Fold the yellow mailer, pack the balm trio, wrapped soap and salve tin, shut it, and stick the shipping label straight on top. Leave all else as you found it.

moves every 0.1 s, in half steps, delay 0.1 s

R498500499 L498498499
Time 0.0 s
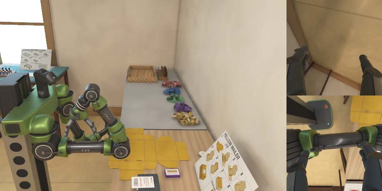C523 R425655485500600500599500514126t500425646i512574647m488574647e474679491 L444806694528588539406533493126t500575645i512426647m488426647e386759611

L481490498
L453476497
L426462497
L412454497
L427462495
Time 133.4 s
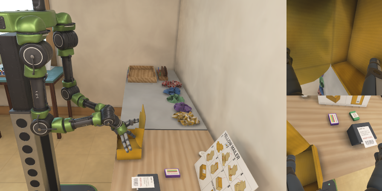C523 R492691515560576476488479403126t500399628i512602629m488600630e371651499 L487708570589545504455589498126t500597633i512397628m488397628e373651612

R547500527 Lt500513484
R529502514t500494494 Lt500511485
R514500507502500496500 Lt500512485
R507500504t500501500 Lt500513484
R504500500
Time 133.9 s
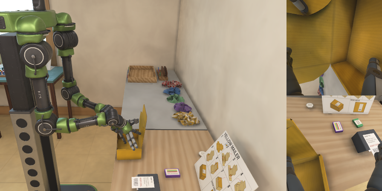C523 R500691519566572477487481403126t500394624i512602629m488600630e376651499 L487708570589545504455589498126t500595634i512400630m488397628e373651612

Rt500499499
Lt500513486
Rt500496496 L499506502t500518483
Lt500519482
Lt500517481
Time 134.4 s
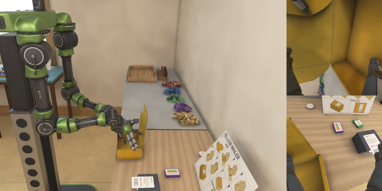C523 R500691519566572477487481403126t500396626i512602629m488600630e376651500 L487708570589545504455589498126t500595634i512400630m488397628e373651612

R493500496499500502500t500498498 Lt500517481
R460500478498496504500 Lt500514483
R422500455499492506500 Lt500512485
R396500430499492502500
R396498421499492497500
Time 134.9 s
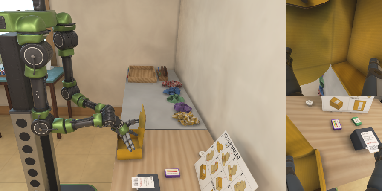C523 R493692515565573479490480402126t500396626i512602629m488600630e371651499 L488708570589545504455589498126t500596633i512400630m488397628e373651612

R428498447493486492500t500500499 L496500505499496497500t500513486
R466494483485478490500t500501501 L501486507499492497500t500518483
R495494511477472489500 L501476516494486499500t500519482
R506492521475468488500 L497472525485484504500t500512485
R507492523474468490500 L493464532475482506500t500506492
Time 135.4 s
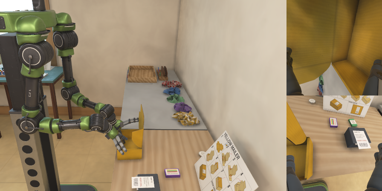C523 R482691508572567482502472404126t500397627i512602629m488600630e356649500 L487706571589545507455589494126t500603627i512400630m488397628e373651612

R504492524474466490500 L488460539470480507500t500500499
R504492524474466490500 L484460541468480511500t500495504
R505492522477466489500 L486460542468480511500t500499501
R507492523477466489500 L488460543466480510500
R507492523477466489500 L488462543466478510500
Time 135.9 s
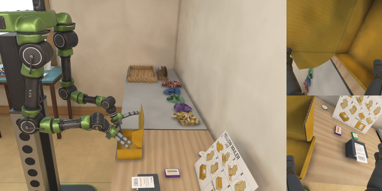C523 R484689513580559489522454414126t500397627i512602629m488600630e357649499 L485698579584554509451582469126t500602627i512400630m488397628e368651613

R507492523474466490500 L486462542466478510500
R507492523474468490500 L487464545467480513500
R503492530471470490500 L492478549469478514500
R500496542467472491500 L500494555472476516500
R498496550464474491500 L507504559474474516500
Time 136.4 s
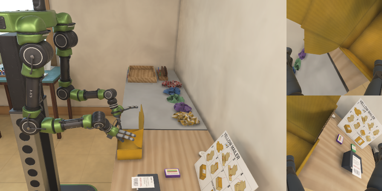C523 R485687519586551499536437432126t500397627i512602629m488600630e358649498 L483692589577563507452566443126t500603627i512400630m488397628e364651613

R497498552462474491500 L508508562476476517500
R497498552461474492500 L510510563476476517500
R496498554461474492500 L510510563476474517500
R496498554461474492500 L508510562476474517500
R494498553463474493500 L507510563476474517500
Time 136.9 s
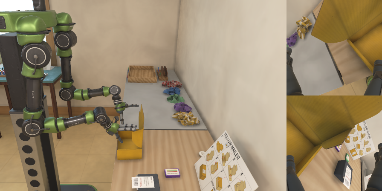C523 R485687530589546502542419460126t500397627i512602629m488600630e361650494 L485694602567574508456548424126t500603627i512400630m488397628e368651610

R495500551463474493500 L507508563474474516500
R495500551464474491500 L507508563476474517500
R497498552462474491500 L510506563480474519500
R498504550464476491500 L512506562483472521500
R506536538471482495500 L517504562487472523500
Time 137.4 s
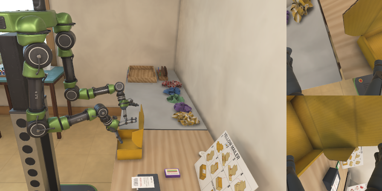C523 R485687541591541507542410492126t500397627i512602629m488600630e366650493 L487696615556583506467529410126t500603627i512400630m488397628e376651610

R517572524 L517502562490470526500
R530600512492494503500 L517502562491470527500
R535608506497498505500 L519500561492470525500
R526588502499498506500 L519500561490470524500
R511562501 L517500557491472522500
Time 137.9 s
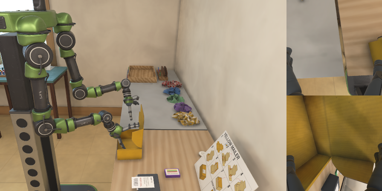C523 R490703545590542508542409504126t500397627i512602629m488600630e373651497 L490697628538592509483516403126t500603627i512400630m488397628e388650614

R501532498 L508500542494480517500
R496522498 L503500521
Rt500497497
Rt500495495
Rt500493494
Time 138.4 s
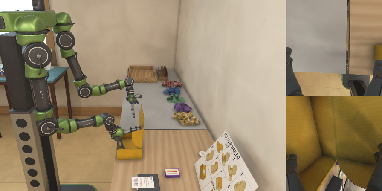C523 R491708546588546509546411505126t500402631i512602629m488600630e376651499 L491698635528595509493512401126t500603627i512400630m488397628e396649618

Rt500492493
Rt500491492
L507500499500502500500
Rt500490491 L538506494501510507500
Rt500490490 L576512490503522512500
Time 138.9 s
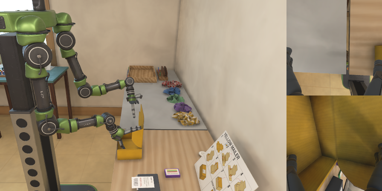C523 R491707546588547509546412505126t500401630i512602629m488600630e377651499 L492698635528596509492512401126t500603627i512400630m488397628e397649618

Rt500489490 L604518488503530517500
Rt500489489 L610520480502532519500
Rt500489489 L588520452503532517500
Rt500489489 L555516424505530513500
Rt500490489 L510510425503522508500
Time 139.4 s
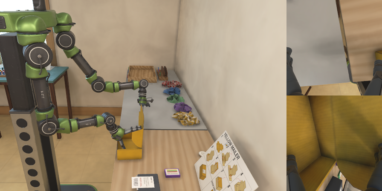C523 R492707546588547509546412505126t500399629i512602629m488600630e377651499 L512702630518598506471511405126t500603627i512400630m488397628e421638622

Rt500490488 L475500446502510501500
Rt500490488 L452494470503502495500
Rt500489487 L444490488504496491500
Rt500487484 L442490496505494489500
Rt500486483m500503498 L439488497506492487500
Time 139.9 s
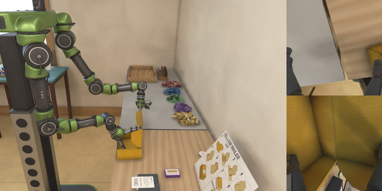C523 R491707546588547509546412505126t500401631i512602629m488600630e377651499 L506702621520598508466515407126t500601628i512400630m488397628e418641618

Rt500488485 L435484491508486484500t500503497
Rt500491487m500503498 L430476484508478479500
Rt500492489 L428472478508470475500t500504496
Rt500492488m500499500 L427468471507466472500
Rt500491488m500499501 L433468465505462471500t500505495
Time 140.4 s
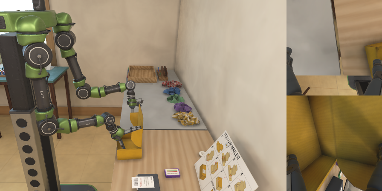C523 R491707546588547509547412505126t500400629i512603628m488604628e377651499 L493697619531593517483524404126t500601629i512400630m488397628e396649614

Rt500492489 L441470458503462470500
Rt500489487 L453476450498462468500t500505495
Rt500486485 L467482444496466467500t500506494
Rt500487485 L490488439495472464500t500507494
Rt500489485 L514492435495480464500t500508493
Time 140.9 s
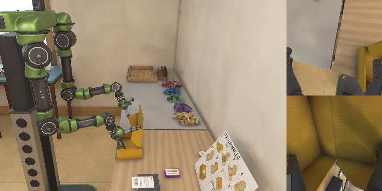C523 R491708546588547509547412505126t500402632i512602628m488603628e377651499 L482692610545585529515525404126t500600629i512400630m488397628e371651610

Rt500488485 L541498438497490465500t500508493
Rt500490487 L562500446500496469500
Rt500491487 L568502460501498476500
Rt500489486 L561502472502500483500t500499500
Rt500490487 L543502485500500491500t500498501
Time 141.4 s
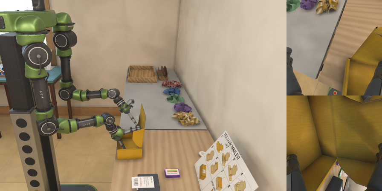C523 R491707546588546509546411505126t500400630i512602628m488603628e377651499 L492691599560573532526520406126t500608622i512400630m488397628e368651611

Rt500492488 L525502494t500498502
Rt500491488 L513502500t500501499
Rt500491488 L501500503t500502498
Rt500492488 L463500513501498503500
Rt500492488 L417500529500498504500
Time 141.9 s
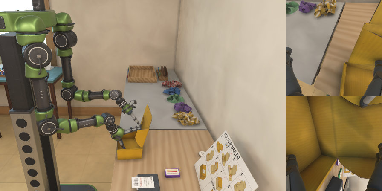C523 R491707546588546509546411505126t500399629i512602628m488603628e377651499 L496691598562572531526519405126t500604626i512400630m488397628e372651611

Rt500492489 L384500546t500501499
Rt500492489 L379496552
Rt500493489 L410470543
Rt500492489 L451440527501498503500t500500499
Rt500492488 L496406505501498507500t500499500
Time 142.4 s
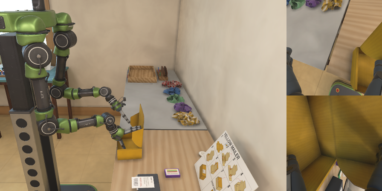C523 R491707546588546509546411505126t500399629i512602628m488603628e377651499 L475689606561573531526519405126t500603626i512400630m488397628e352649612

Rt500492488 L525384490503498512500
Rt500490487 L541370480502498514500t500503498
Rt500490486 L544366477501498516500t500504497
Rt500490487 L544364477501498516500
Rt500492488 L546368478501498516500
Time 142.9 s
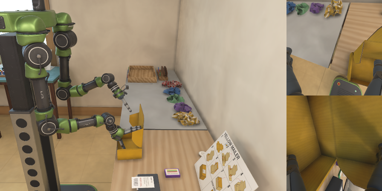C523 R491707546588546509546411504126t500399629i512602628m488603628e377651499 L480664604554577532525522406126t500603627i512400630m488397628e364651611

Rt500492489 L565390476501498516500
Rt500488487 L586420473500498518500
Rt500490488 L613454473499498520500
Rt500490488 L622484473498500521500
Rt500490487 L601532480498500528500
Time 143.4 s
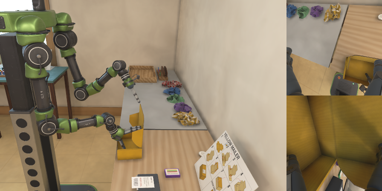C523 R491708546588547509547412505126t500401631i512602628m488603628e377651499 L496646599544583534524525406126t500603627i512400630m488397628e397649607

Rt500489486 L562572488497500530500
L504576493498500528500
L456552494498500517500
Rt500490488 L423524494498500504500
Rt500483484 L409512491500500491500
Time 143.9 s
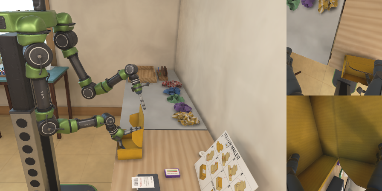C523 R491709546588547509547412504126t500407633i512602628m488603628e377651499 L502656596528590532519528406126t500603627i512400630m488397628e410644605

Rt500483483 L410522489501500480500
Rt500484482 L416536490502502477500
Rt500484482 L427554494504502473500
Rt500486484 L440570495504502473500
Rt500487484i500503498 L459584498505502471500
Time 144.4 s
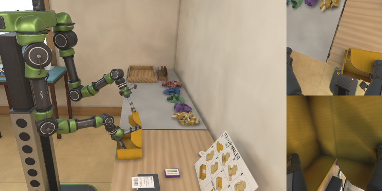C523 R491707546589544509544410504126t500404634i512601630m488603629e376651498 L485662595541585533524525406126t500603627i512400630m488397628e387651608

Rt500487484 L478586500506504474500
Ri500503498 L493566501507504481500
Rt500487484 L499540502
Rt500487486i500502498m500499500
Rt500482483i500500499
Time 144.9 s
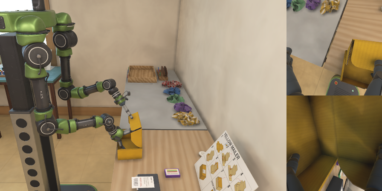C523 R491708546589545509544411504126t500406633i512604628m488603629e376651499 L481674594553578534527522406126t500603627i512400630m488397628e367651612

Rt500484483
Rt500485482m500501499
Rt500485483i500500499
Rt500488485 L483494503502498501500
Rt500488485m500502498 L448476506502494501500
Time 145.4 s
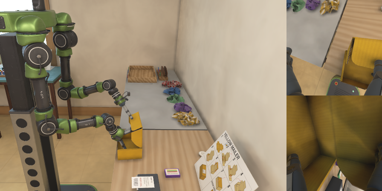C523 R491707546589545509544410504126t500404633i512601630m488601629e376651499 L481675594554577534527522406126t500603627i512400630m488397628e366651612

Rt500487484i500503497m500502499 L420468523
Rt500487484i500504496m500501499 L402474550
R495508497500500496500t500488485i500505496 L414486563504498502500
R490498497501498494500i500504497 L443494552
R490484497502496487500t500487486i500503498 L471498533501498503500
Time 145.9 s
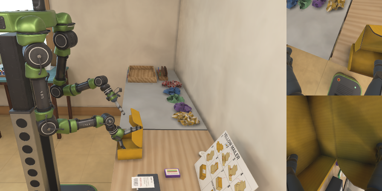C523 R491708546589545509545411504126t500405632i512601630m488601629e377651499 L465670602552577535529523407126t500603627i512400630m488397628e352648615

R494468499504494478500t500484486 L486500520
R494460499503496470500t500492494 L489500514
R492458498504498464500t500501500 L487500514
R479448498506498461500t500501500 L486500515
R455438496505498462500t500501501 L486500515501500503500
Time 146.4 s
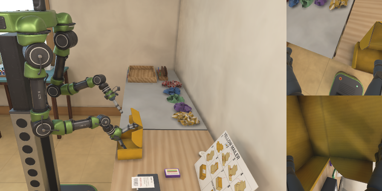C523 R490701546595529512528404503126t500397627i512603628m488601630e371651495 L462670606551578536529523407126t500603627i512400630m488397628e346647614

R433426492502500472500 L488500516
R418418489502500487500 L489500514
R415424487500500504500 L489500514
R419440487498500517500 L489500514499500502500
R429462490496500527500 L488500516
